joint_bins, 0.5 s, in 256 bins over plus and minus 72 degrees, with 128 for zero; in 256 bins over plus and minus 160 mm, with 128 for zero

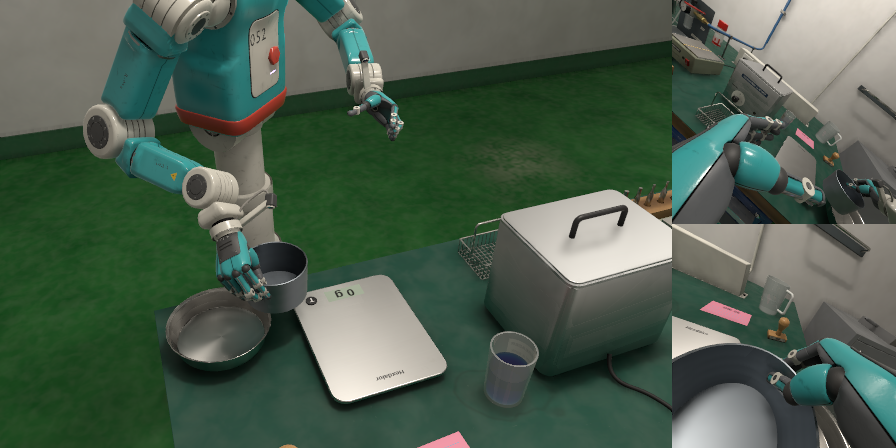R joints -32 12 19 119 -14 -42 80, 240 -308 108, 51 5 -86, 40 -89 19, 0, tips 12 28 81, 14 35 83, 3 33 81, -8 28 80, -18 30 72. L joints 7 58 -51 121 40 7 93, 256 34 220, -3 -100 -4, -99 2 14, 63, tips 10 8 81, 14 -69 82, 3 -70 83, -8 -70 80, -19 -69 68. Torso joints 472. Camera 579 -795 641, -35 74 -58, 91 42 0

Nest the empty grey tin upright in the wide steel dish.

112 128 146 121 129 139 146 0 127 128 129 128 128 128 128 127 128 128 128 128 128 128 128 129 128 127 127 128 128 128 255 128 128 128 128 128 128 128 128 128 128 128 128 128 128 128 129
